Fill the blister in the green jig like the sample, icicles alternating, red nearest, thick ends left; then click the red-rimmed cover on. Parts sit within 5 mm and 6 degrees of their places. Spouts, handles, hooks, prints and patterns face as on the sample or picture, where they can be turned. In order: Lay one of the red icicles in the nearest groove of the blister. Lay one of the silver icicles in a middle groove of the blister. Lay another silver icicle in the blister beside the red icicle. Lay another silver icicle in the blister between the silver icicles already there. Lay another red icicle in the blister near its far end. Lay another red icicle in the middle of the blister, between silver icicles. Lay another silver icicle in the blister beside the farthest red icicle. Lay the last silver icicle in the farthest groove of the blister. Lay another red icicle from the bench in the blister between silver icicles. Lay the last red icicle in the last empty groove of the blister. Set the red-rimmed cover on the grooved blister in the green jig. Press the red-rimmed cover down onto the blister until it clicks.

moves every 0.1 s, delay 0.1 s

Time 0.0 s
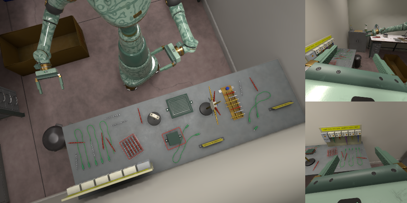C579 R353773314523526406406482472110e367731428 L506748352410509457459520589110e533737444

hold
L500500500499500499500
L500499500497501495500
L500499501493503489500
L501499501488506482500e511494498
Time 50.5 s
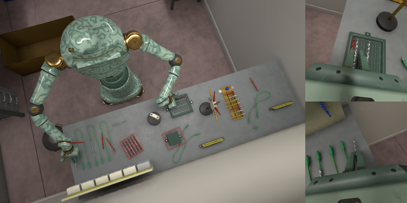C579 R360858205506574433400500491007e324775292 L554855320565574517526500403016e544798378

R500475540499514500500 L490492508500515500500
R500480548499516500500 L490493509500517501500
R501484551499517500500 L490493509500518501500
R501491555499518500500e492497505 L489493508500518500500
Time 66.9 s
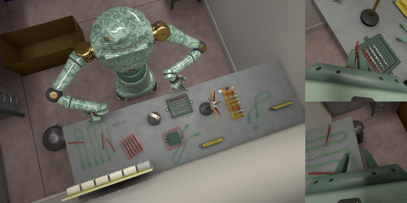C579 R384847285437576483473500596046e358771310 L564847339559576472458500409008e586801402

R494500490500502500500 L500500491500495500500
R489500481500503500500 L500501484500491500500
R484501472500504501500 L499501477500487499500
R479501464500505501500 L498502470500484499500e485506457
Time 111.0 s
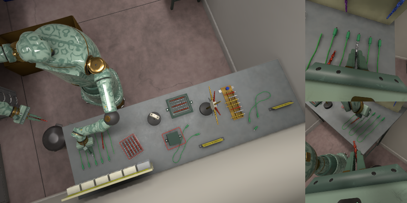C579 R319809277566572479469500405007e243736340 L393853220521575437405500468009e443779277

hold
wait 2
L501498506
L502496513499500500500
L505492523498500499500
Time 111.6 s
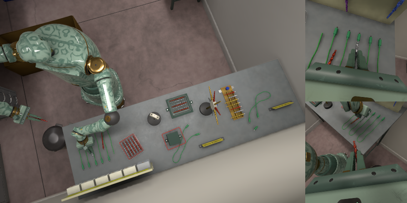C579 R319809277566572479469500405007e243736340 L393853222521575437405500468009e443779277

L507490532498500499500e513493503
L508489537498500499500
L507489536497500499500
L506492528
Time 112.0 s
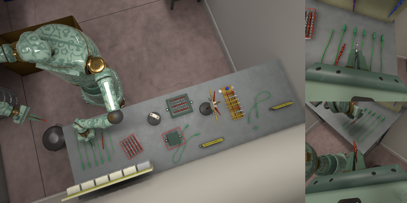C579 R319809277566572479469500405007e243736340 L397848237522572434405500468009e450777279

L504494518499499499500
L502497509
hold
hold
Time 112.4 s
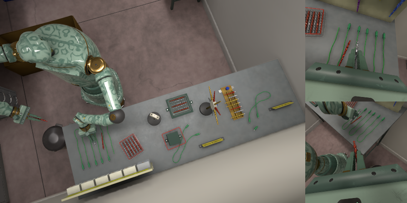C579 R319809277566572479469500405007e243736340 L398847241523571433405500468009e451776279

hold
B500501503
B499504514
B498508529
B497513544
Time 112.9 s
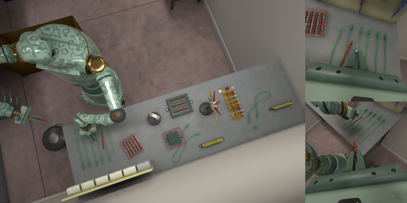C579 R322809276567572480471500404007e244736338 L402847242525571434406500465009e453776280

B496517556
B495520565
B495521572
B494522574
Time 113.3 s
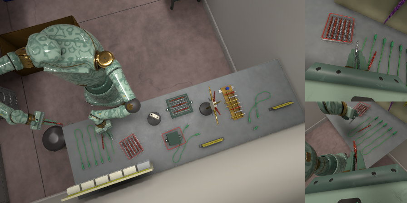C579 R353809270569572494490500400007e265736314 L438847252537571440415500448009e481776300

B494522575
B495521570
B496518563
B496516553
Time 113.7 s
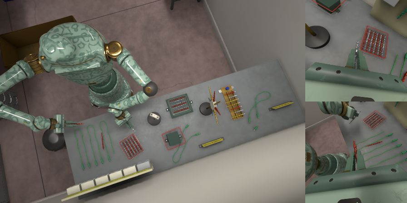C579 R385809270569572508511500401007e290736295 L472847270548571449427500431009e504776326

B497512541
B498508527
hold
hold
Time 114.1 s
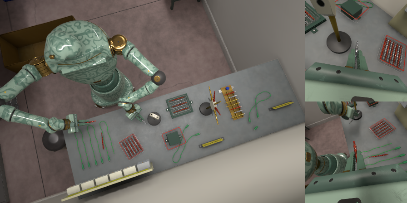C579 R399809272568572514520500402007e302736289 L485847280553571453434500425009e513776338

hold
L498499506 B500500501
L497500513501500501500
L495500523501500502500
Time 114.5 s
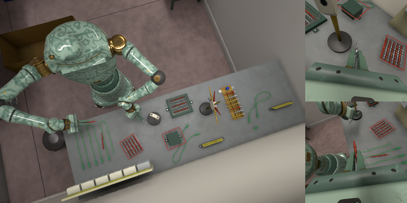C579 R399809272568572514520500402007e302736289 L484847282552571454434500425009e513776339

L494500530502500502500
L501500534502500502500
L513500534
L528500529501500501500
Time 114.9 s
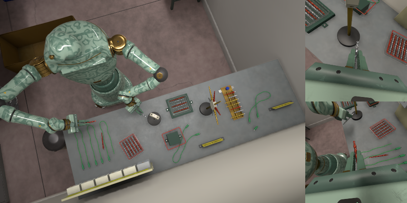C579 R398809272568572514520500402007e302736289 L485847295550574455433500425009e518776347

L539501523
L546500519501499500500
L549500517500497500500
L549499516500494500500e512490542
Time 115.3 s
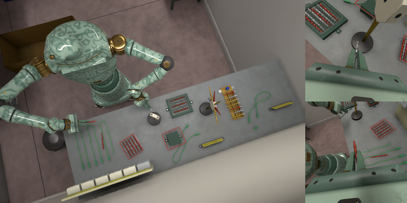C579 R398809272568572514520500402007e302736289 L503847303550575457435500424009e527774366

L547500516500491500500
L545500516501487501500
L544500516501483501500
L543499516500482501500
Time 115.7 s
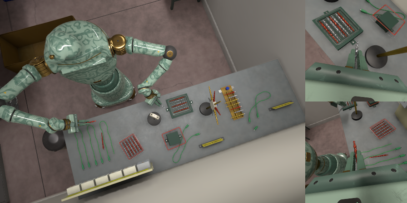C579 R398809272568572514520500402007e302736289 L520847309555575465446500416009e530771377

L543500516500482501500
L543500515500482501500
L544499515501481500500
L542500514501481500500
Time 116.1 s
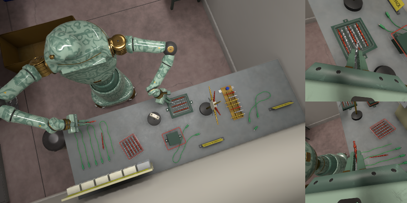C579 R398809272568572514520500402007e302736289 L541847316562576483474500404009e531771384

L540500512500481501500e500497497
L536500504500481500500e500495488
L531500492500482499500
L524502479500482498500
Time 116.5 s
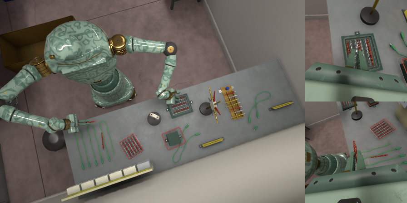C579 R399809272568572514520500402007e302736289 L555848318564577498497500400009e530770382

L518503469500482498500
L513502466500484498500
L509502469500486498500
L506501477500490498500
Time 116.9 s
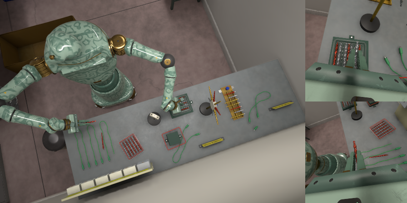C579 R398809272568572514520500402007e302736289 L563849304564575516524500403009e525772359

L503500485500494499500
L502499493
hold
hold
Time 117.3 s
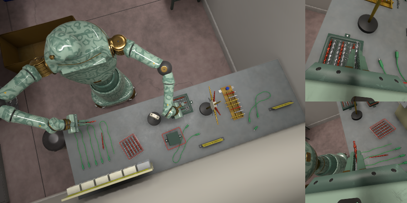C579 R398809272568572514520500402007e302736289 L564849300564574520530500405009e522774353

L499500501
hold
L501504500
L503509500
L504516500
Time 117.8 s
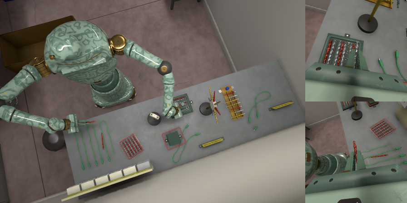C579 R398809272568572514520500402007e302737289 L564851300564574520529500404009e522775352

L504519500500500500500
L504520500
L503516500
L502510500
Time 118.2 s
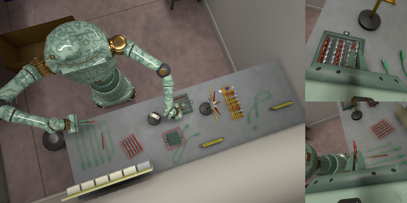C579 R398809272568572514520500402007e302736289 L566858300564574520530500405009e520779350

L500505500
hold
L500500500500500500507
hold
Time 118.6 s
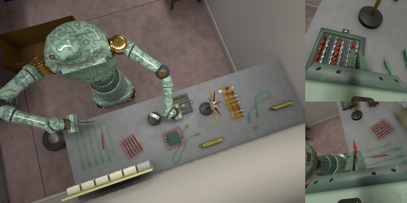C579 R398809272568572514520500402007e302736289 L566861300564574520529500404009e519781349

hold
hold
R501499501 L500499501
R505497501500498500500 L500497501
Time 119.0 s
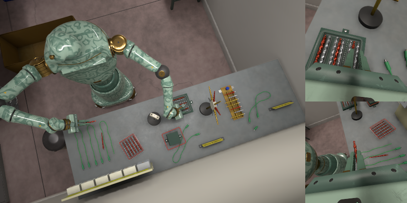C579 R398809272568572514520500402007e302736289 L566861300564574520529500404016e519781349

R511493502500496500500 L500494501
R521488503500492501500e517504490 L499489503500501500500
R531482504500489501500e526503487 L498485507500503500500
R540478504500486501500e537499486 L496484515500506501500
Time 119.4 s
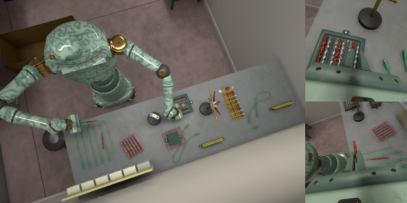C579 R405805272566573519528501404007e308737285 L566857300564574519528500404016e521778352

R545474506499484500500e547496487 L493483523500510502530
R548473507499483500500e552495490 L490485531499514503500
R547473506499483500500 L487487536499517503500
R547473505500484501500 L482490533500519503500
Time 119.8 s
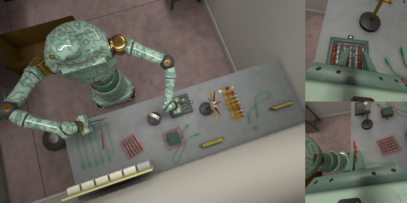C579 R424795274559573534549500413007e329735280 L563851310564576508512500401046e529772372

R546474505500484501500 L476492525500519503500
R542477505499485500500 L470495511501519502500
R536480504499487500500 L464497500501520501500
R525485502500491500500 L458498491500520501500e500498506
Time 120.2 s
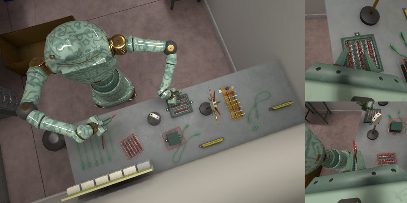C579 R442784276549574546568500427007e353736281 L552848318561578491485500401046e531770387

R515490502500495500500 L456499486500519501500e500498497
R507495501 L454499483500520500500e500500492
R502498500 L454500484500520500500e500501491
R500499500500500499500 L454500485500520500500
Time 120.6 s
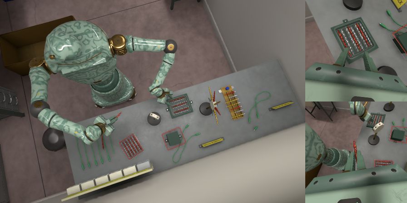C579 R448781276545575549573501432007e360737283 L534848313556579474457500410046e531770385

L454500485500519500500
R499500500 L455500485500519500500
L454500484500520500500
L455500484500520501500
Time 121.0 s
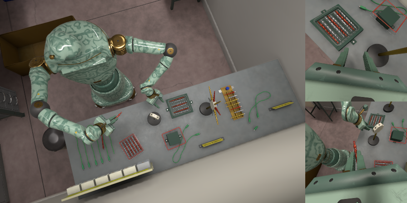C579 R448781276546574549573500432007e359737283 L515848307547579459434500425046e530772378

L454500484500520501500e497500478
L454499485500519500500
L454499485500519500500
L454500485500519500500
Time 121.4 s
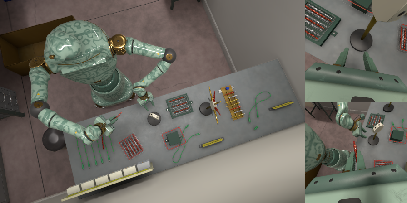C579 R448781276546574549573500432007e359737283 L498848301535579449417500444046e529772371

L455500485500519500500
L454499485500519500500
L453499484500517501500e488500468
L453500482500513501500
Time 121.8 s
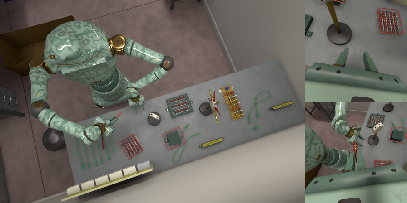C579 R448781276546574549573500432007e359737283 L476848294518579441404501472046e523774356

L454500478500510500500
L455500474499505500500
L456500470499502500500
L456500467498501500500
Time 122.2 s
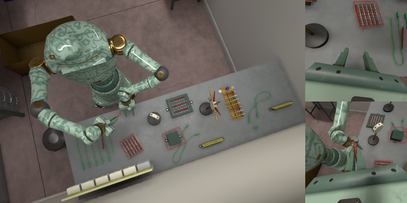C579 R448781276546574549573500432007e359737283 L459848286511579439401500483046e516775342

L457499464498500500500
L458500464498500500500
L458500464498500500500e458503469
L458500464498500500500
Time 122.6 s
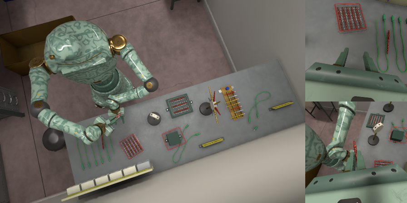C579 R448781276546574549573500432007e359737283 L439849270511577437401501483046e494779323

L459498464498500500500
L458499464498500500500
L460500465
L463500468498500500500
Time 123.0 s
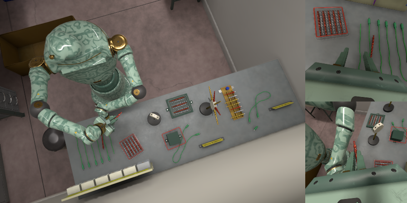C579 R448781276546574549573500432007e359737283 L423849257511576436401500483046e480780316

L469499472
L478499480
L486499487499501500500
L495500494
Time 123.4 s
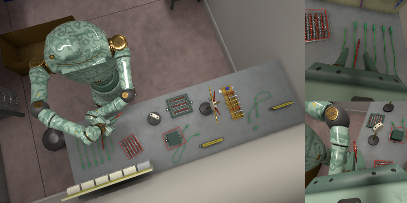C579 R448781276546574549573500432007e359737283 L409849245512575435401500483046e462783312

L499500498499500500500
hold
hold
L501503498500500500471
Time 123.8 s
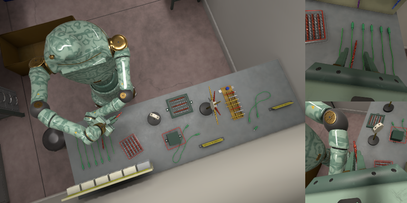C579 R448781276546574549573500432007e359737283 L408849244511575434401500483046e462783312

L502508495
L502516491
L502522488
L503526486499500500500
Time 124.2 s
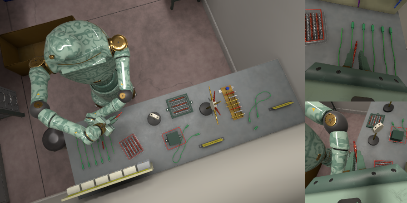C579 R448781276546574549573500432007e359737283 L408854241511575435401500483017e459787312

L503527487
L502522490
L501516494
L501509498
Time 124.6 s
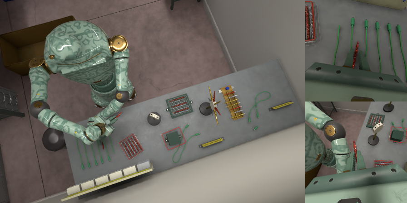C579 R448781276546574549573500432007e359737283 L409864236512574434401500483017e453793314

L500504500
L500501500
hold
hold
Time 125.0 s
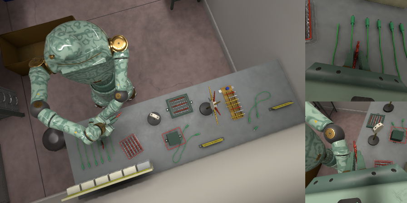C579 R448781276546574549573500432007e359737283 L409866235511574434401500483017e453794314

L500501500500500500490
hold
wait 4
L500498500
L501494502
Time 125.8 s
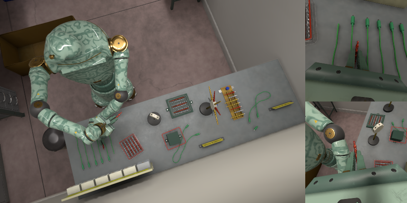C579 R448781276546574549573500432007e359737283 L409866235512574434401500483009e453794314

L505485506500498501500
L509478513501496501500e520484496
L516472521501493500500e526480496
L521470528501490500500
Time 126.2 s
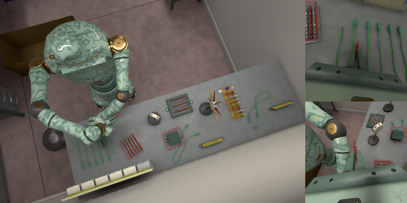C579 R448781276546574549573500432007e359737283 L412859239513575435402499480009e461788313

L526472534502488500500
L529478537502487500500
L531486541502487500500
L533493543502486501500
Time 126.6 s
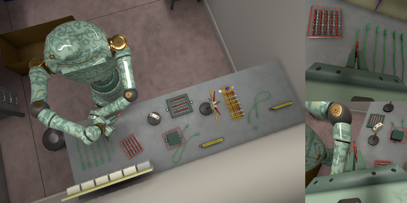C579 R448781276546574549573500432007e359737283 L423849253523576439407500464009e474782314

L534497544502486501500e529492509
R500500501 L535499545503486501500
R500505501 L535500546503486500500
R500512501 L535500546502486500500
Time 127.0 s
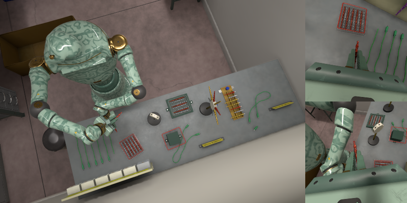C579 R448781276546574549573500432007e359737283 L437847271532578447415499447009e487780319

R499525500 L535501547502487501500
R499535500 L535501546502487501500
R500545500e500519494 L536501543502486501500
R500550500 L538500541502486501500
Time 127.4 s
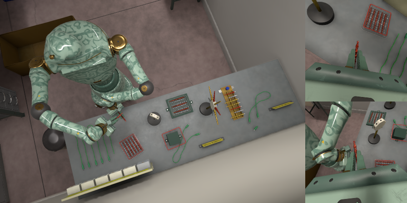C579 R448791276546574549573500432007e359742281 L450848287539579454425499434009e495778323

R500554501 L542500536502486500500
R500554501 L546500530501487500500
R499554500 L550500525501487500500
R500554500 L553500522500486499500
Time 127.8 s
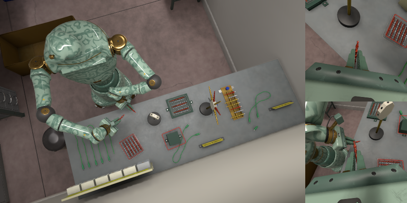C579 R448816276546574549573500432007e360757278 L470848303547581464440499420009e512774337

R500553501 L553500519500486499500
R500553501 L553500519500487499500
R500547500e509529504 L553500519500487499500
R500541500 L553499519500487499500
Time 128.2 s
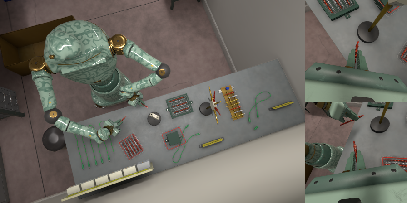C579 R448838276546574549573501432007e364771279 L492848310553581474456499410009e523773355

R500529500 L553499518500487499500
R499518500 L552499518500487499500
R499508500 L552499519500487499500
L552500519500487500500
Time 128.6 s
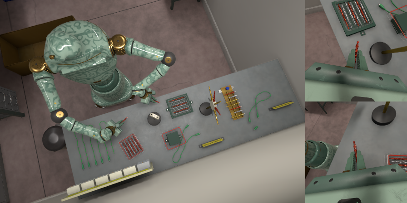C579 R448849276546574549573500431007e365777280 L514848317558580484474500403009e529771373

L553500518500487500500
L553499518500487499500
L552499518500488499500
L550499516500488499500
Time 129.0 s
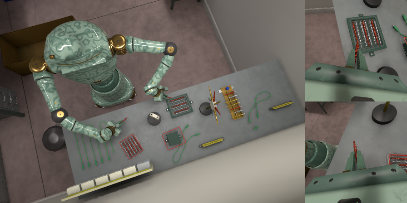C579 R448850276546575549573500431007e365777280 L534848324560580494491500400009e531771384

L546500507500487498500e500497501
L539500495500487498500e500498483
L531501479500488497500e499499466
L524502467500488496500e496502452
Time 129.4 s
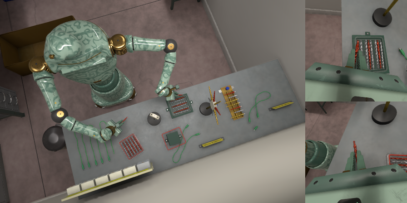C579 R448850276546575549573500431007e366777280 L553848326561579506509500400009e531770386

L517502461500489496500
L512501462501490496500
L507501472501493497500
L503500482500496498500
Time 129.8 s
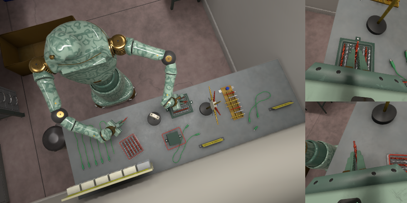C579 R448850276546575549573500431007e365777280 L562850312563576517525500403009e527771366

L500500492
L499500497
hold
hold
